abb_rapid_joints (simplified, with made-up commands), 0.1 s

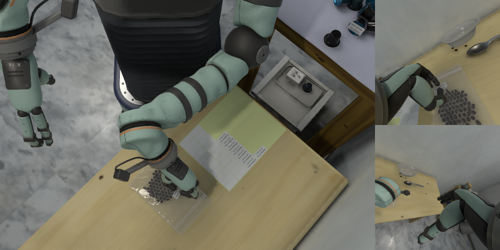R joints 104 74 -66 129 -140 103 -132, 492 -155 300, 0 0 -100, 100 0 0, 81, tips 13 -10 103, 18 89 104, 3 90 105. L joints 55 2 -34 76 36 -136 157, 582 42 25, 19 -8 -98, -46 -89 -1, 3, tips 15 -26 90, 15 -48 92, 5 -36 60. Torso joints 152. Camera 700 53 859, -31 1 -95, 2 100 0
T_ROB_R: MoveAbsJ [104.1,73.8,-66.2,128.9,-139.8,103.1,-131.8], v10, fine, tool0;
T_ROB_R: g_MoveTo 80.6;
T_ROB_R: Set_thumb [12.6,-10.3,103.3];
T_ROB_R: Set_index [17.8,89.0,104.3];
T_ROB_R: Set_middle [3.4,89.6,105.3];
T_ROB_L: MoveAbsJ [55.3,1.6,-34.4,75.7,35.6,-136.0,156.7], v10, fine, tool0;
T_ROB_L: g_MoveTo 3.0;
T_ROB_L: Set_thumb [14.9,-26.5,90.2];
T_ROB_L: Set_index [15.3,-47.8,91.6];
T_ROB_L: Set_middle [5.2,-36.3,60.1];
Set_torso [151.6];

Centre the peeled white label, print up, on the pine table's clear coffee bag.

T_ROB_L: MoveAbsJ [56.7,0.1,-36.3,71.8,34.9,-133.4,157.7], v200, fine, tool0;
T_ROB_L: g_MoveTo 1.2;
T_ROB_L: Set_thumb [14.9,-27.9,89.4];
T_ROB_L: Set_index [15.4,-46.2,90.8];
T_ROB_L: Set_middle [5.2,-36.4,60.0];
